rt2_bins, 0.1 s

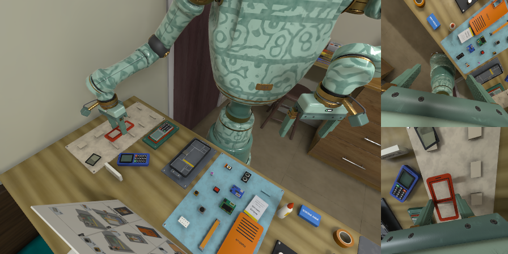R 157 -533 878, 8 11 -99, -60 -79 -14, 51. L 343 60 1086, 0 0 -100, 0 -100 0, 110. Base. Camera 709 -303 1483, -69 7 -72, 3 100 7

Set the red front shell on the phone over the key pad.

0 126 145 129 125 130 127 141 128 128 128 128 128 128 0 128 128 128
